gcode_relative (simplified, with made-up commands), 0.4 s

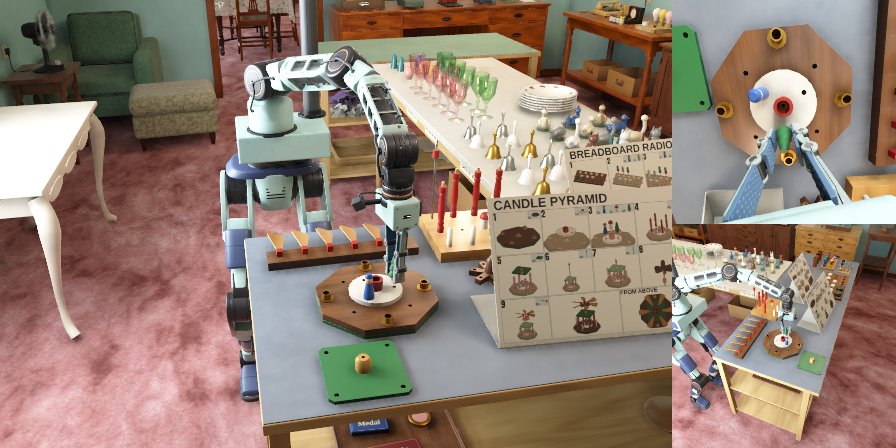R 672 213 82, 0 0 -100, -98 -18 0, 26. Base. Camera 1815 -101 794, -88 14 -45, 17 99 -2

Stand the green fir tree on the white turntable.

G91 G1 X0.1 Y-0.2 Z-5.2 A0.0 B0.0 C0.0 S17.0
